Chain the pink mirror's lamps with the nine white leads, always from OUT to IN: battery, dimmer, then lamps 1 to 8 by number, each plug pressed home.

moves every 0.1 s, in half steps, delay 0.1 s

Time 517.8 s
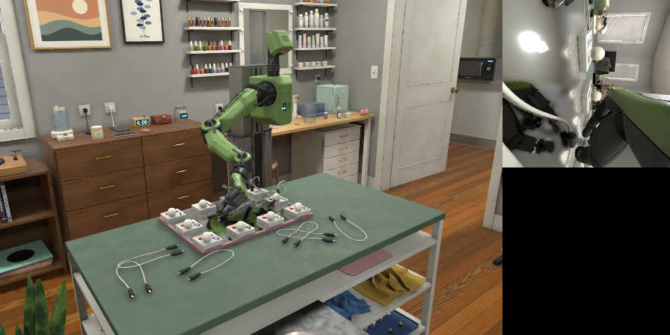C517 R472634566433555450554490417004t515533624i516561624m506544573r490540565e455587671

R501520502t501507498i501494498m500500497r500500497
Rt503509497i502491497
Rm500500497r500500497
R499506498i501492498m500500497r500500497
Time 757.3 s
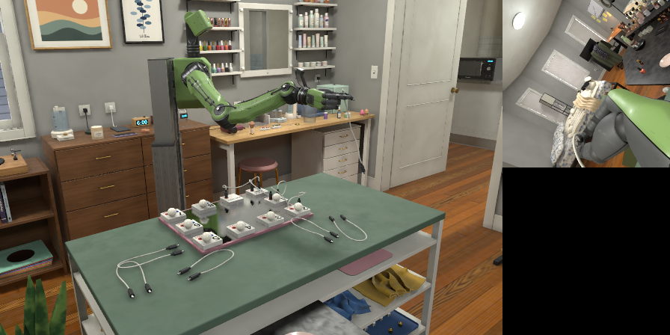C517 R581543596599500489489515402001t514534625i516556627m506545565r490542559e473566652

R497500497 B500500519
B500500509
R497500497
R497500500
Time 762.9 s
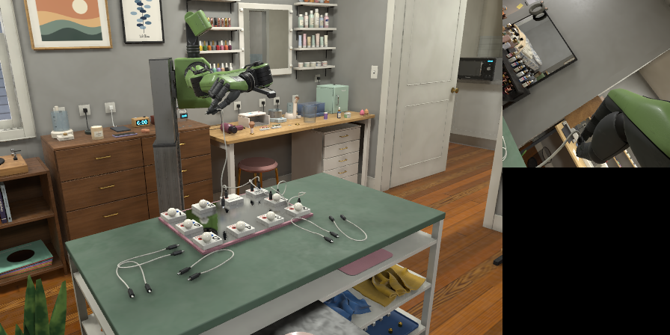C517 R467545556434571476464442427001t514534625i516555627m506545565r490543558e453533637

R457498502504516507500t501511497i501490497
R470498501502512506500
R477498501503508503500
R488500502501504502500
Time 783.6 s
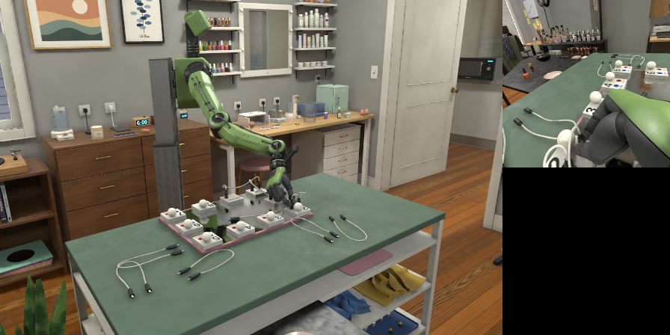C517 R530630573548577458433501426000t517536624i516556625m507545563r490543555e466577655

R500518503501498502500t501529487i505472486
R500522503t501530486i506471485
hold
R498518501501498502500
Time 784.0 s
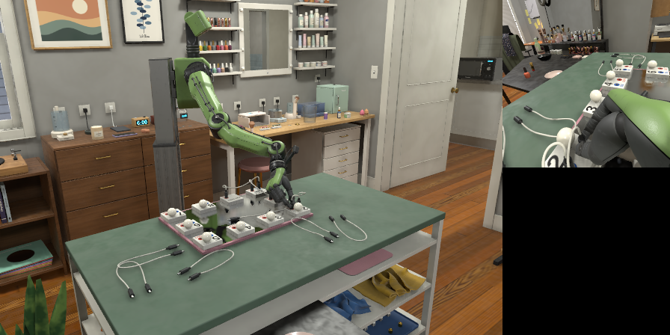C517 R530631573548577459434501425000t516536624i516556625m507545563r490543555e466577655

hold
hold
R502510499
R503504497t501523491i504478490
R502504496t500508498i501492498
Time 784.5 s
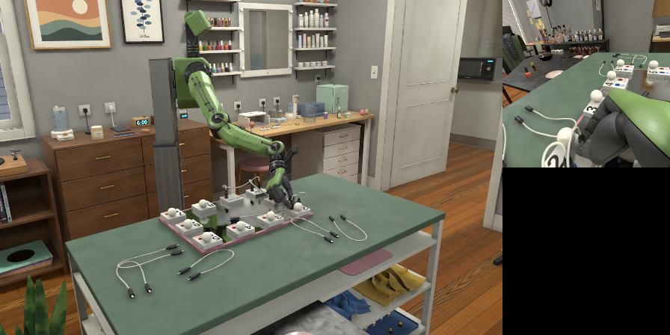C517 R530631573549577459434501425000t516536624i516556625m507545563r490543555e466577655

Rt501499500i500501500
Rt501498500i500502500
Rt501497500i500503500
R500502500t500497500i499504500
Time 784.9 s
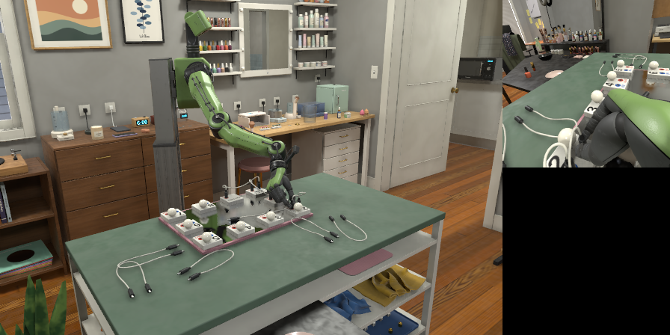C517 R530631572548577459434501425003t516534625i516558626m507545563r490543555e466577655

Rt500494500i499507500m500498503r500498504
Rt499495500m500499503r500497506
Rt499497500m500499507r500498508
Rm500500504
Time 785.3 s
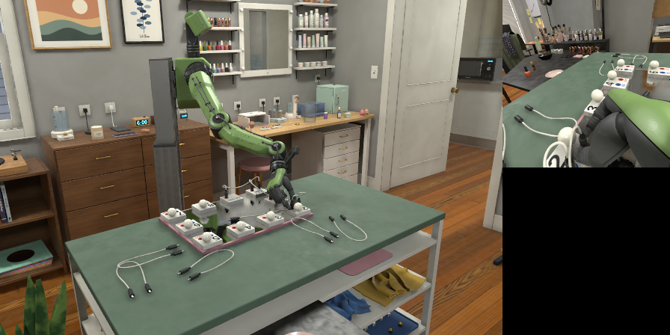C517 R530632572548578459434501425011t516528625i515565626m507544565r490541559e466577655

R498498501r500500504
R495488504497502503500m499500502
R491474508495504504500r500500502
R483460517489508506500m500500502
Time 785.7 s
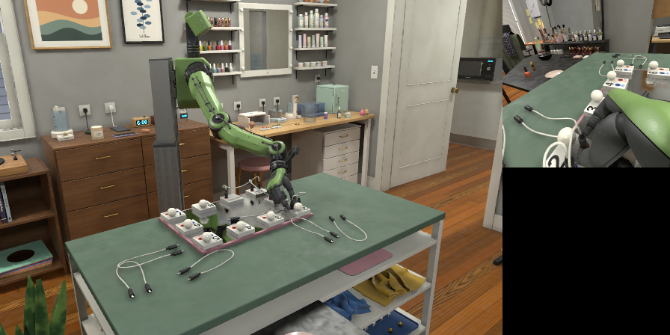C517 R530631573547578458434500425012t515527625i515566626m507544569r490540565e466577655

R477450522486508509500t500501500m500500502
R479452512488498517500m500500502
R486460499492488528500m500500502
R491464489494482534500m500500502
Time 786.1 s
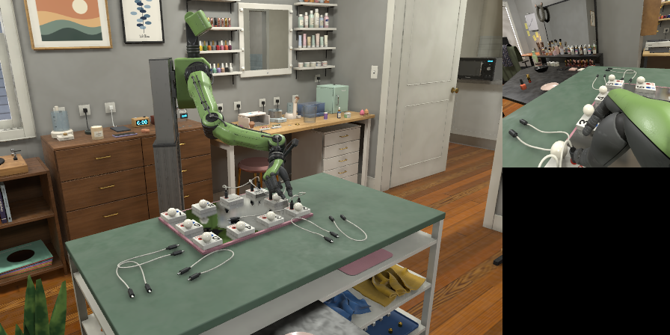C517 R525622575540577451432489428012t515528625i515566626m506543572r490540566e459576651

R493464485494482534500
R492462484496482532500
R490462485496484532500
R489462486494484534500
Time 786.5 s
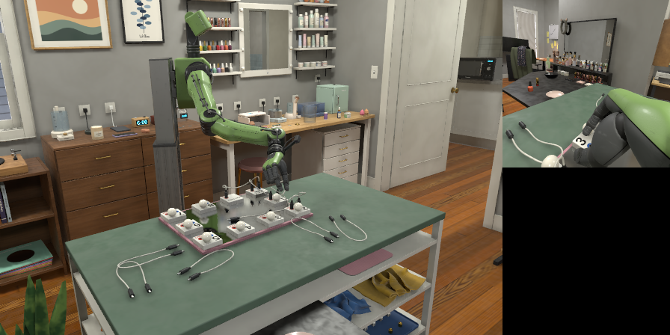C517 R523615573527583452446472420011t515528625i515566626m506543574r490540566e457572648

R489464486494484534500
R487466485495484535500
R486468486495484535500
R485470489495486535500
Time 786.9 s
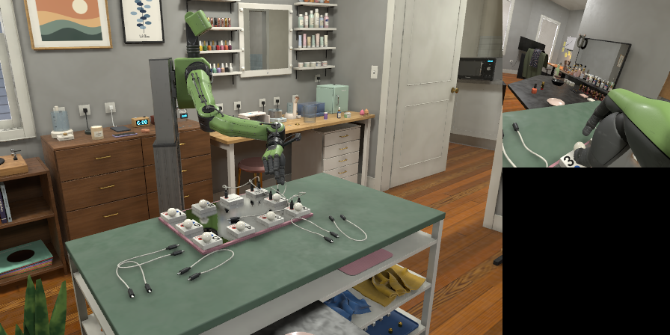C517 R520608570512587452464458416011t515528625i515566626m506543574r490540566e456567646

R484476490497486534500
R483482488498488535500
R480488491498488535500
R478492492499488537500
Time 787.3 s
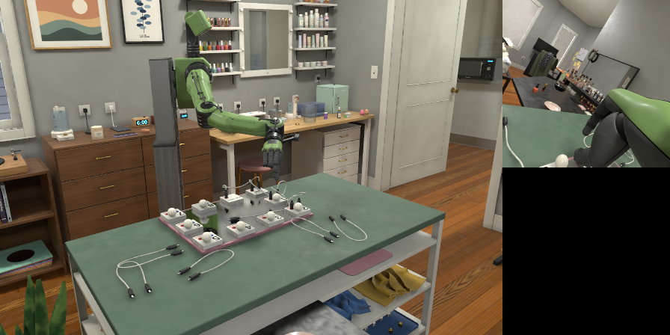C517 R516603567495587450484450415011t515528625i515566626m506543574r490540566e455564644

R476496494501488536500
R475500492501490536500
R475500492501490536500
R474502493501490536500
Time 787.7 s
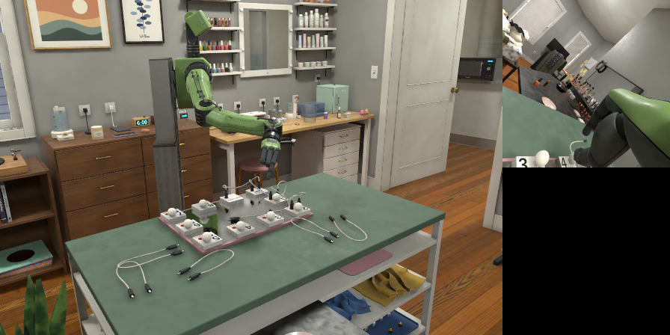C517 R511602565477583449504449414011t515528625i515566626m506543574r490540566e453562643

R472502492502490537500
R472502492502490537500
R472502492502492537500
R471504493504492536500
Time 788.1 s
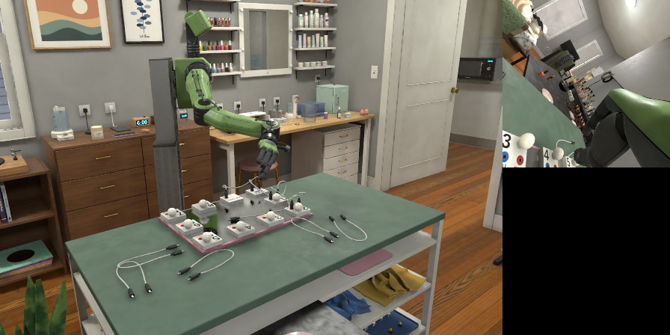C517 R505602564460576448523454414011t515528625i515566626m506543574r490540566e452561642

R470504491504492536500
R471504490504492536500
R471502490504492536500
R472502492504492536500
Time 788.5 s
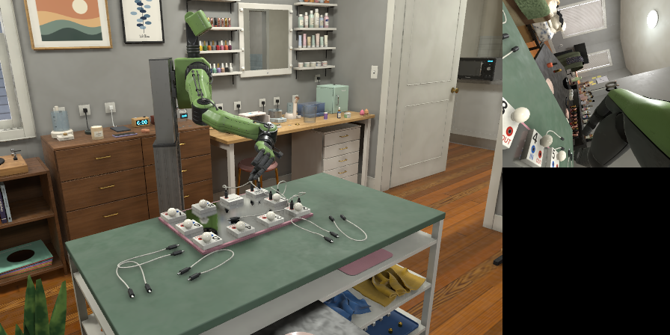C517 R498602562445565447539464415011t515528625i515566626m506543574r490540566e450561642

R472502492504492536500
R471502490504492536500
R474502490504492533500
R485500494502496522500
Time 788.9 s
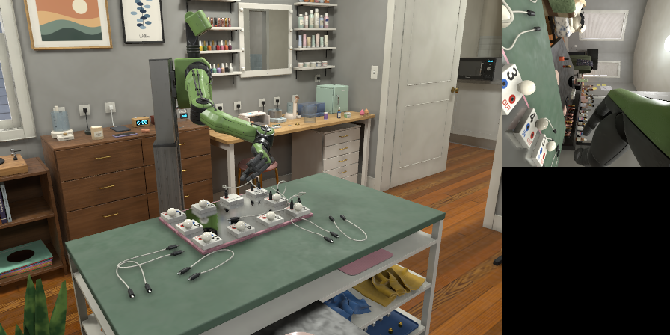C517 R492602560433551445552479417011t515528625i515566626m506543574r490540566e449560641

R494500499501498507500
hold
hold
hold
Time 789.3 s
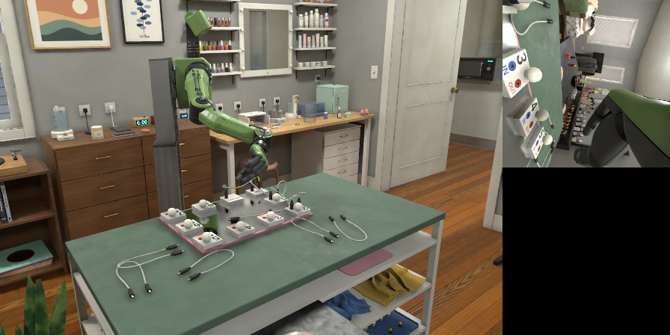C517 R489602559430545444555485418011t515528625i515566626m506543574r490540566e448560641

R500496500
hold
R500496500
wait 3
B507500496
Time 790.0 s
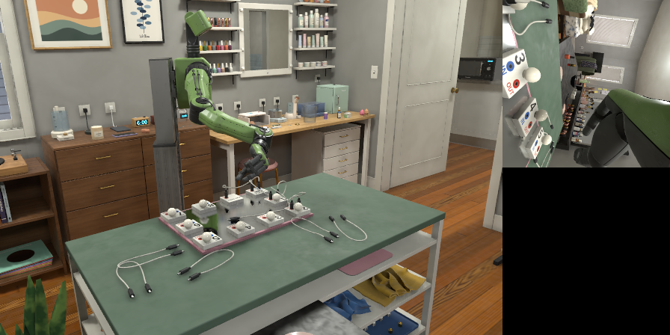C517 R489602559430545444555484418011t515528625i515566626m506543574r490540566e449560641

B521500488
B538499477
R507502502 B549499469
B554498467
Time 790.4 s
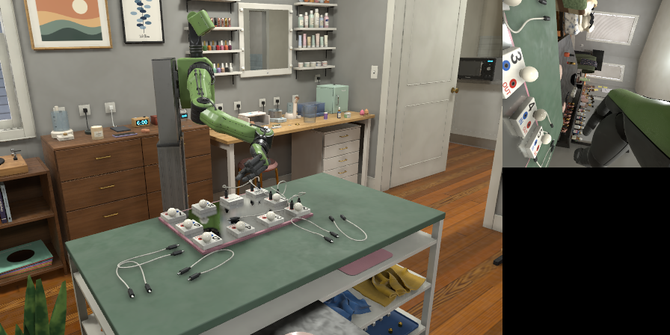C517 R490602557428545447552484416011t515528625i515566626m506543574r490540566e452560641

R500500500 B552499469
B542499474
B527500484
R497498503 B511500490
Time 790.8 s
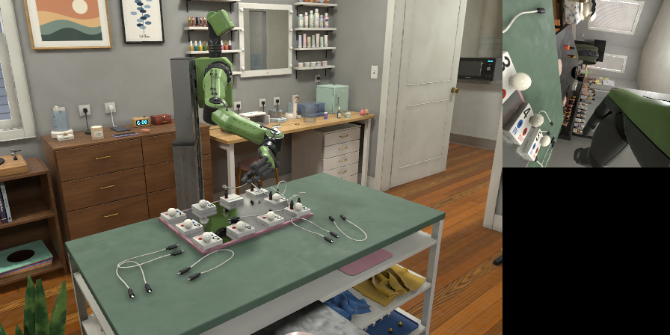C517 R494602553424545453545484412011t515528625i515566626m506543574r490540566e462560639

B501500489
B498500482
R496498501 B499500482
hold
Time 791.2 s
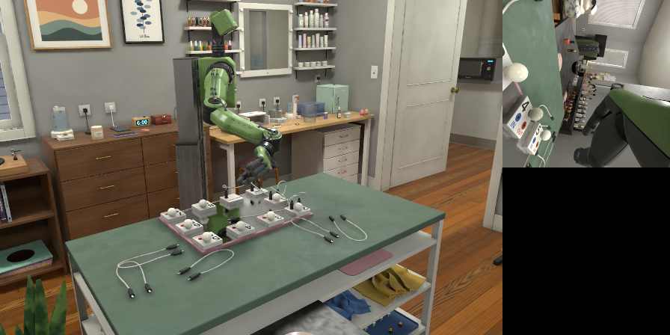C517 R488602551422545456542484410011t515528625i515566626m506543574r490540566e460560638

hold
hold
hold
hold
